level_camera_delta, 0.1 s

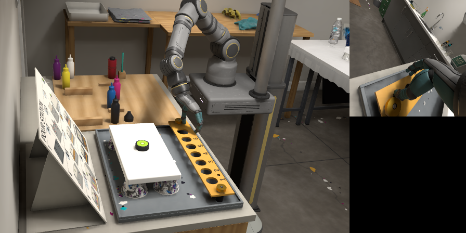R 122 681 1289, 0 100 0, 71 0 -71, 55, tips 17 8 104, 18 75 106, 3 76 106. Base. Camera 741, 5 45 89, 100 -10 0

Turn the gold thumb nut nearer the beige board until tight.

R497500499500500500502t492498500i500501500m500500500 B500500500
